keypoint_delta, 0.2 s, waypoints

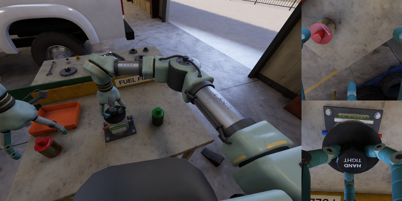R -176 451 361, 0 100 0, -99 0 12, 40, tips 0 -27 144, 23 16 145, -27 10 145. L -388 385 204, 0 100 0, 99 0 15, 138, tips 0 77 147, 67 -38 147, -67 -38 147. Base. Camera 608, 0 72 69, 100 0 0

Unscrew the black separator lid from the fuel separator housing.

R500497500468501544531501456t500529484i465474472m543489474 L500500500467500495532500504t500487500i483510500m517510500 B500500500
